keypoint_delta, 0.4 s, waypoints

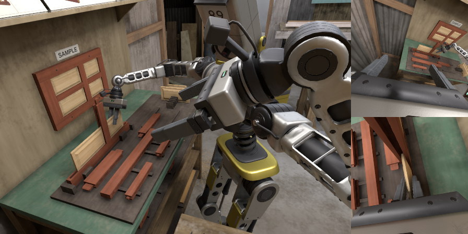R -350 590 965, -18 85 -49, -94 0 34, 16. L -10 185 326, -78 52 35, 36 -10 93, 110. Base. Camera 1548, -3 51 86, 100 5 0

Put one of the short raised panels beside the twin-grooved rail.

R502492502517500493479499507 L487544509498486483516494564 B500500500
